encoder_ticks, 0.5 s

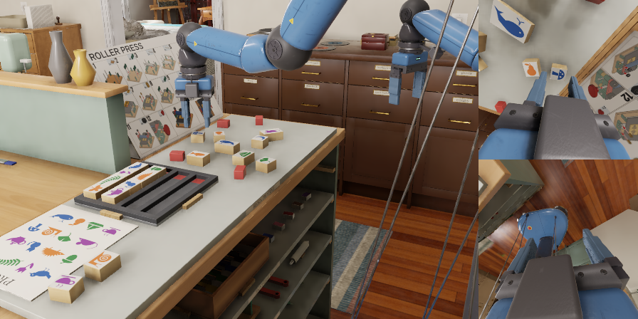R joints 0 -17 130 0 -113 0, 314 -215 106, 0 0 -100, 0 -100 0, 94. L joints 8 29 67 0 -96 129, 602 291 69, 0 0 -100, 67 74 0, 45. Torso joints 793. Base. Camera -480 929 456, 76 -54 -37, -59 -81 -3
2048,1851,3529,2048,764,2048,94,2143,2377,2808,2050,957,3520,45,793,0,0,2048

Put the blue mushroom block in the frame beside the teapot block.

2047,1851,3530,2048,764,2049,94,2143,2375,2808,2051,961,3519,45,793,0,0,2048
